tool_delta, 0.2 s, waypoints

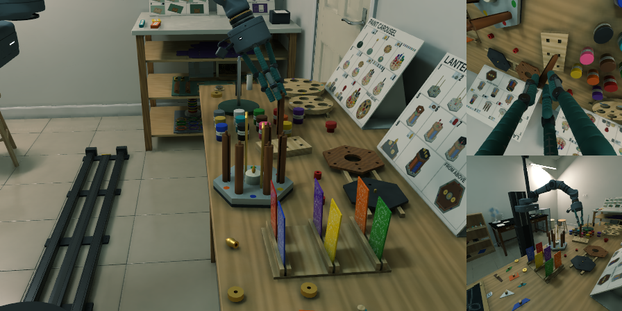R 116 383 1170, 44 87 -24, -77 50 40, 23. Base. Camera 1360, 0 43 90, 100 0 0

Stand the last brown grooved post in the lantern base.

R542495479498499497495 B500500500
